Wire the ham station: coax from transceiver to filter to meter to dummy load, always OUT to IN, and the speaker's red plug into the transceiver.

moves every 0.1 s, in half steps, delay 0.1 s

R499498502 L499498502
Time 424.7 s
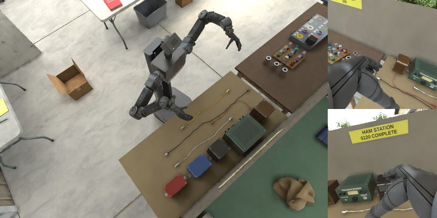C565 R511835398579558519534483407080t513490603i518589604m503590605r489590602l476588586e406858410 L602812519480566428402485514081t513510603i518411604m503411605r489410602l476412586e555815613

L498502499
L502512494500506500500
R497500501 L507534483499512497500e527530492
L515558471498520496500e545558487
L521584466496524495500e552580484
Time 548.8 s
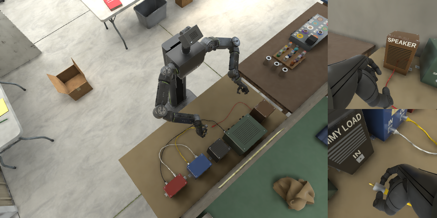C565 R545900376569572513453557433005t515526590i520550592m505538553r492536547l482535543e458825397 L629889459492571430401500511020t514483590i514438592m505464563r491466555l482467550e615851567

R515528442511528498500t503520488i501481486
R519530450508522498500i504482487
R521528459504518498500i504482488
R519522469502512497500
R512516479501508498500
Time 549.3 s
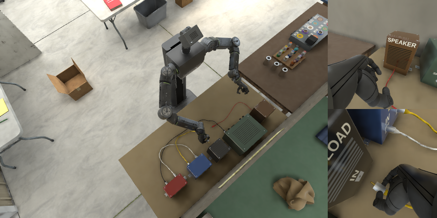C565 R549906362572570505442563449005t516526590i515550592m505538553r492536547l482535543e467830397 L629889458492571430401500511020t514483590i514438592m505464563r491466555l482467550e615851567

R507508490
Rt501516491i503484490l500500499
Rt501511495i502489494m500500499r500500499
Rt500508496i501491496
hold
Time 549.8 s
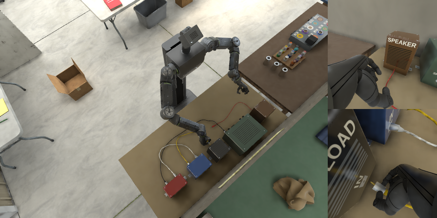C565 R551909359572569502440564452005t516526590i515550592m505538552r492536546l481535542e471832397 L629889459492570430401500511020t514483590i514438592m505464563r491466555l482467550e615851567

hold
R501498498502494501500
R503500495503486502500
R504500493503482502500
R506502494503480502500
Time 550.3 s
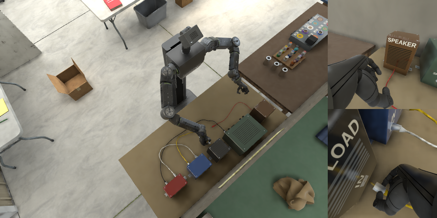C565 R551909359572570506442564450006t516526590i515551592m505538552r492536546l481535542e471832397 L629889459492570430401500511020t514483590i514438592m505464563r491466555l482467550e615851567

R506502494e516498501
R504500493
R506498492500498500500
R506498492
R504498493
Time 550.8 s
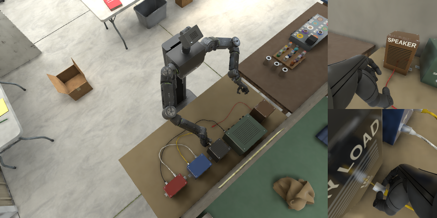C565 R553909357570570513446564446006t516526590i515551592m505538552r492536546l481535542e475832397 L629889459492570430401500511020t514483590i514438592m505464563r491466555l482467550e615851567

R504498493
hold
Rt501510496i502490494m500500501r500500501l500500501
Rt501512494i502488492
Rt502514493i503486491
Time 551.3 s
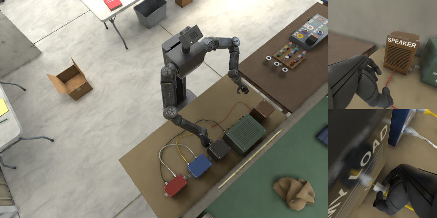C565 R554909356570570513446564446005t515526590i515551592m505538552r492536547l481535542e476833397 L629889459492570430401500512020t514483590i514438592m505464563r491466555l482467550e615851567

Rt502516492i504484490
Rt502520489i504481487
R498496499t503524484i505478482l501500500
R498494499502502501500t504525484i506477482
R502494494507510507500t504526483i506476481
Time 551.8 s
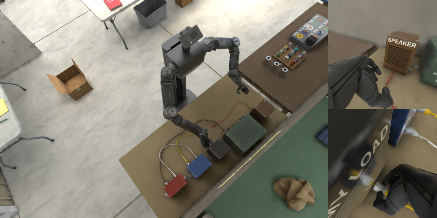C565 R554909356570570513445564447005t515526590i515550592m505538553r492536547l482535543e476833397 L629889459492570430401500511020t514483590i514438592m505464563r491466555l482467550e615851567

R507494490514522512500
R511494488514522512500
R511496488510518509500
R510496485507512504500
R509498487
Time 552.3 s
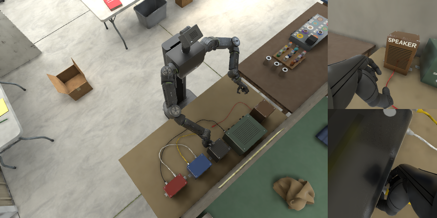C565 R555909355566574511435564459005t513527590i515551592m505538553r492536547l482535543e482833398 L629889459492570429401500511020t514483590i514438592m505464563r491466555l482467550e615851567

R509498487502504501500
R509496490502504501500
R509496490t507525483i506474479
R508498488500500500500
R504498493497496498500
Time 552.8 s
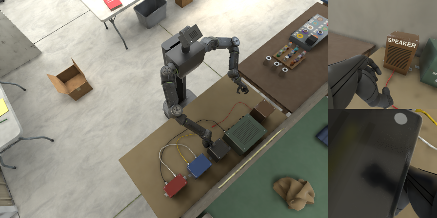C565 R556909354566575510433564462004t510528589i515552592m505538553r492536547l482535543e486834399 L629889459492570429401500512020t514483590i514438592m505464563r491466555l482467550e615851567

R498500499493490496500
R496500502492488494500
R495500504493488493500
R495500504494492494500
hold
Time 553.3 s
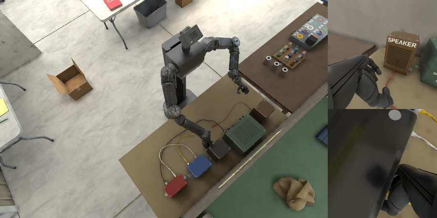C565 R556909354568573511438564455004t511528590i515551592m505538553r492536547l482535543e482833398 L629889458492570430401500511020t514483590i514438592m505464563r491466555l482467550e615851567

hold
hold
R497498501500498500500t504520488i504479486
Rt501508496i501491496
Rt500499500i500501500
Rt500499500
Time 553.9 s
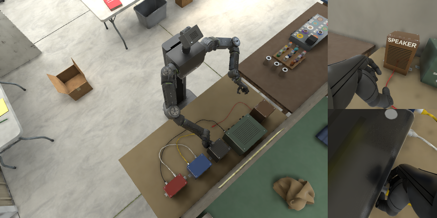C565 R555909354568572512439565454005t512527590i515551592m505538553r492536547l482535543e481833398 L629889459492570430401500511020t514483590i514438592m505464563r491466555l482467550e615851567

Rt500498500i500502500
Rt500498500i500502500
Rt500495499i500505499m500500501r500500501l500500501
Rt501489501i499509499m500499504r500498503l500498502
Rt502492501i499507499m500500505r500499502l501497503
Rt502496501m500500505r500499505l500499503
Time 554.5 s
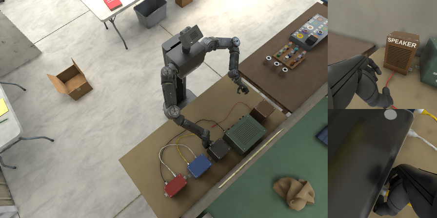C565 R555909354568572512439565454018t512518590i515560592m505537555r492535549l482534544e480833398 L629889459492570430401500511020t514483590i514438592m505464563r491466555l482467550e615851567

Rm500500505l500500502
Rt500501500m500499504r500500502l500500502
R498498503m500499503r500500502
R493492510l500500501
R486482517l500500501
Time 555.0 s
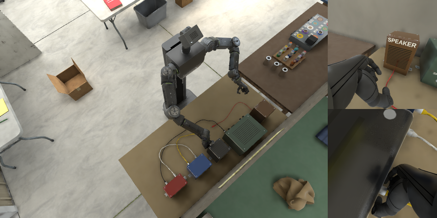C565 R555908354568572512439565454020t513517591i514562591m505536562r492535554l482533548e480833398 L629889459492570430401500511020t514483590i514438592m505464563r491466555l482467550e615851567

R478470526497498501500r500500501l500500501
R472460534494496501500l500500501e453466490
R469454542488492499500l500500501e442462492
R469454546482486498500r500499501e441462494
R473462544475482498500l501500501e446470497
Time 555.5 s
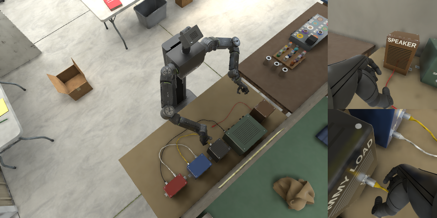C565 R549900362568573510442561447020t513517591i514562591m505536562r492534555l482533549e468826396 L629889459492570429401500512020t514483590i514438592m505464563r491466555l482467550e615850567

R478470540472478498500e454480500
R485480536468474498500e462492503
R489486531465474498500
R490488532462472499500
R489488534462472499500
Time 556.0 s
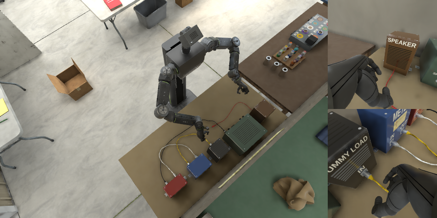C565 R546896369567574503455545423020t513517591i514562591m505536562r492534555l482533550e459823397 L629889458492570430401500512020t514483590i514438592m505464563r491466555l482467550e615851567

R489488538463472497500
R486488542463474497500
R484484549463474497500e461522512
R482482555463472497500
R481482557463474497500
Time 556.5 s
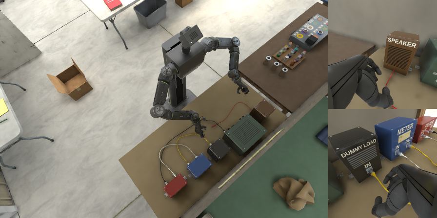C565 R543893379568573497474520406020t513517591i514562591m505536562r492534555l482533550e451826399 L629889459492570430401500512020t514483590i514438592m505464563r491466555l482467550e615851567

R482482555466476496500
R484484549472480498500
R488488540479484498500
R492492523488490499500
R497496512
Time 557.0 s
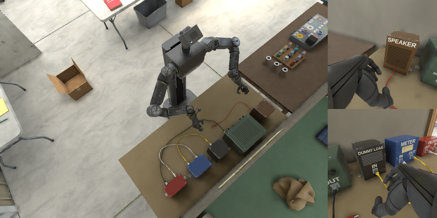C565 R540889389570571492488501401020t513517591i514562591m505536562r492534555l482533550e445829401 L629889459492570430401500512020t514483590i514438592m505464563r491466555l482467550e615851567

R498498503
hold
hold
B500498501
B501490504
B503479508
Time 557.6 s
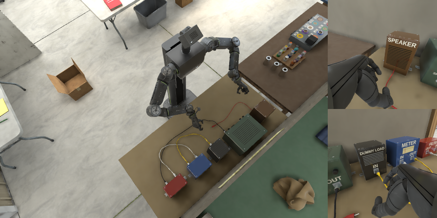C565 R540889388570571493489500401020t513517591i514562591m505536562r492534555l482533550e445829400 L629890459492570429401500511020t514483590i514438592m505464563r491466555l482467550e614851566

B505467512
B506457515
B507449519
B509443521
B510439523
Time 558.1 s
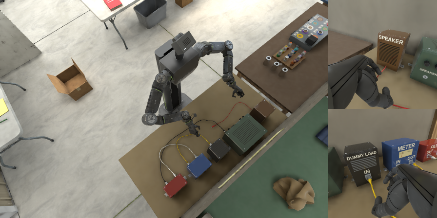C565 R532889374570571496494501400020t513517591i514562591m505536562r492534555l482533550e437829384 L617889449496570429400500506020t514483590i514438592m505464563r491466555l482467550e599851558

B509438523
B509439523
B509442522
B508448520
B506456516
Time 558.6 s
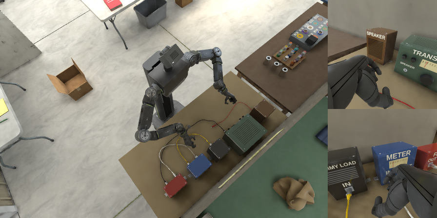C565 R522889352570571503503501400020t513517591i514562591m505536562r492534555l482533550e427829354 L600889434502571429400500497020t514483590i514438592m505464563r491466555l482467550e573851542

B505465513
B504475509
B502487505
hold
hold
